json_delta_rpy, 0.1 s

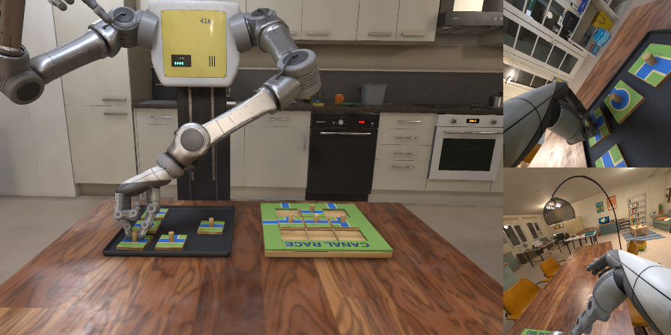R 593 -151 493, 22 75 -62, 98 -18 13, 104, tips 9 -10 133, 25 112 135, 7 113 135, -11 113 131. L 660 -78 32, 37 -7 -92, 5 100 -6, 1, tips 16 -37 135, 17 -62 137, 7 -47 80, -11 -44 71. Camera 1333 140 351, -97 5 -25, 5 100 1

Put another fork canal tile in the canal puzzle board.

{"left": {"grip": 0.00, "thumb": {"thumb_x": 1.0, "thumb_y": -4.0, "thumb_z": -0.9}, "index": {"index_x": 1.0, "index_y": 4.2, "index_z": -1.4}, "middle": {"middle_x": 0.0, "middle_y": 0.0, "middle_z": -2.0}, "ring": {"ring_x": 0.0, "ring_y": -0.1, "ring_z": -2.6}}}
